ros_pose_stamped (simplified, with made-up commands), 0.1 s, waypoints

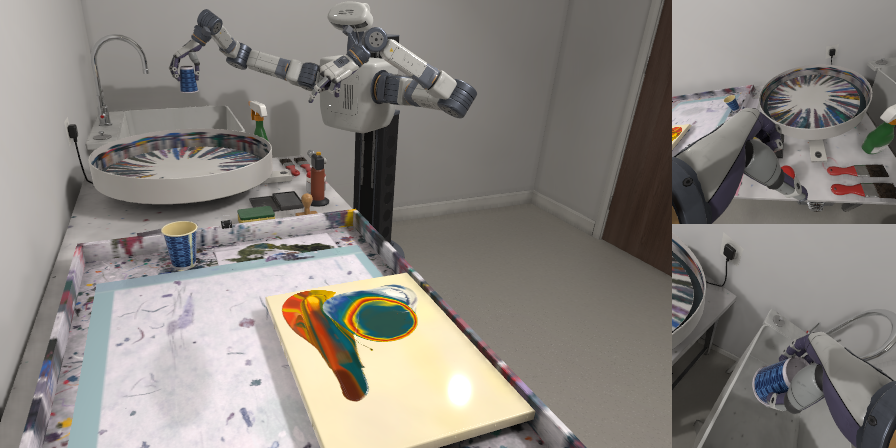R 539 -435 1078, 0 0 -100, 82 -57 0, 52, tips 15 11 125, 21 76 126, 4 80 125, -13 75 122, -28 90 109. L 498 227 1090, -1 -44 -90, -98 18 -8, 34, tips 15 12 123, 20 -38 68, 6 -37 69, -13 -107 122, -19 -35 59. Base. Camera 1655 1270 1366, -69 -59 -42, -65 76 1
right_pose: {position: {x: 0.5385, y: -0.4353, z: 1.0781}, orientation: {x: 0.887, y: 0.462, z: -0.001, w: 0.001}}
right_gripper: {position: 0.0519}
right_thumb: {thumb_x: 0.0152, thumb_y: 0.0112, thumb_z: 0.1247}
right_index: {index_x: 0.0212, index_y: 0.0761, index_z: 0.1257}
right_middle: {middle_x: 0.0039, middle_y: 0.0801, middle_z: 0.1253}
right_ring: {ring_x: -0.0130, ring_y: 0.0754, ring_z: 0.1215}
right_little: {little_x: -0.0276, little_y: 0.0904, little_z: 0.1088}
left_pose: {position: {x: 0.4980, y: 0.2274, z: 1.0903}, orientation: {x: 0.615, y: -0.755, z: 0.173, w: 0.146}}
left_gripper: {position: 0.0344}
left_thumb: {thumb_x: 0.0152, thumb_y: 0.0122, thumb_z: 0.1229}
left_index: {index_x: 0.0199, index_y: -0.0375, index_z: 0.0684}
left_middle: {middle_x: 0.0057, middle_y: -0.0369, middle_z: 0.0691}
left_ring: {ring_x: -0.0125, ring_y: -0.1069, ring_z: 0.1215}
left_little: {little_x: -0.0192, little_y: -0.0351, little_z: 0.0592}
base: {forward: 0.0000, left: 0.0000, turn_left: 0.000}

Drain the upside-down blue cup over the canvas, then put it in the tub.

right_pose: {position: {x: 0.5381, y: -0.4352, z: 1.0781}, orientation: {x: 0.884, y: 0.467, z: -0.001, w: 0.000}}
right_gripper: {position: 0.0375}
right_thumb: {thumb_x: 0.0152, thumb_y: 0.0155, thumb_z: 0.1245}
right_index: {index_x: 0.0218, index_y: 0.0745, index_z: 0.1252}
right_middle: {middle_x: 0.0041, middle_y: 0.0779, middle_z: 0.1255}
right_ring: {ring_x: -0.0130, ring_y: 0.0751, ring_z: 0.1215}
right_little: {little_x: -0.0275, little_y: 0.0905, little_z: 0.1089}
left_pose: {position: {x: 0.4986, y: 0.2268, z: 1.0906}, orientation: {x: 0.616, y: -0.755, z: 0.173, w: 0.141}}
left_gripper: {position: 0.0338}
left_thumb: {thumb_x: 0.0151, thumb_y: 0.0120, thumb_z: 0.1231}
left_index: {index_x: 0.0201, index_y: -0.0368, index_z: 0.0691}
left_middle: {middle_x: 0.0057, middle_y: -0.0369, middle_z: 0.0692}
left_little: {little_x: -0.0195, little_y: -0.0348, little_z: 0.0594}
base: {forward: -0.0002, left: 0.0002, turn_left: 0.000}
